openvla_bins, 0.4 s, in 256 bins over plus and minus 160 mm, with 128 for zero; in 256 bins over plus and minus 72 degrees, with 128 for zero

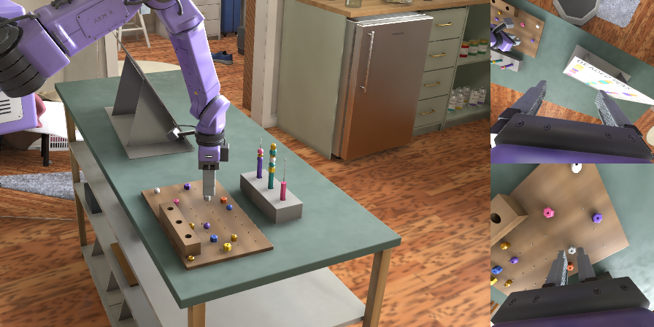R -88 59 1384, -4 89 45, -3 -45 89, 22. L -233 -388 1466, -4 89 45, -63 -37 68, 94. Base. Camera 721, 4 -89 -45

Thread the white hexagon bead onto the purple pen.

128 137 132 128 128 128 60 128 128 128 128 128 128 255 128 128 128
